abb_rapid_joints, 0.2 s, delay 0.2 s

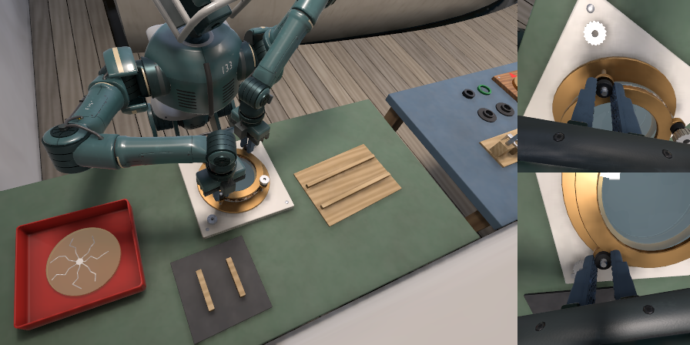R joints 109 25 -93 98 -72 92 -116, 429 -62 936, -1 1 -100, -15 99 1, 18. L joints 159 12 -134 125 -30 51 172, 300 65 934, 1 -1 -100, 94 35 1, 19. Torso joints 259. Base. Camera 787 -193 1652, -45 30 -84, 39 91 11
T_ROB_R: MoveAbsJ [108.6,25.3,-93.1,98.1,-71.9,92.3,-115.8], vmax, fine, tool0;
T_ROB_R: g_MoveTo 18.2;
T_ROB_L: MoveAbsJ [159.3,11.6,-134.4,125.5,-29.9,50.8,172.0], vmax, fine, tool0;
T_ROB_L: g_MoveTo 18.6;
Set_torso [258.7];
Set_base [0.0,0.0,0.0];

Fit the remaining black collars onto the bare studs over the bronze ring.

T_ROB_R: MoveAbsJ [108.2,25.4,-93.3,98.4,-72.4,91.9,-115.6], vmax, fine, tool0;
T_ROB_R: g_MoveTo 10.3;
T_ROB_L: MoveAbsJ [158.9,11.1,-134.7,125.8,-30.2,49.8,172.2], vmax, fine, tool0;
T_ROB_L: g_MoveTo 8.8;
